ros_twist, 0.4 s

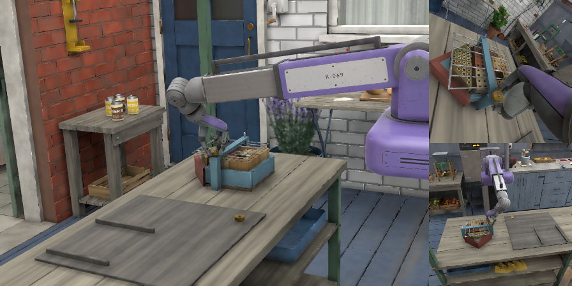R 661 -117 124, 1 0 -100, -65 -76 0, 19, tips 15 29 122, 24 63 123, 6 62 123, -8 29 64, -17 31 57. Base. Camera -116 1520 674, 41 -87 -28, -91 -42 -5

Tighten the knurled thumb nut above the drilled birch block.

twist: {linear: {x: 0.001, y: 0.002, z: -0.001}, angular: {x: -0.01, y: 0.00, z: -0.66}}
gripper: {position: 0.004}
thumb: {thumb_x: 0.000, thumb_y: 0.000, thumb_z: 0.000}
index: {index_x: 0.000, index_y: 0.000, index_z: 0.000}
middle: {middle_x: 0.000, middle_y: 0.000, middle_z: 0.000}
ring: {ring_x: 0.000, ring_y: 0.000, ring_z: 0.000}
little: {little_x: 0.000, little_y: 0.000, little_z: 0.000}
cmd_vel: {linear: {x: 0.000, y: 0.000}, angular: {z: 0.000}}
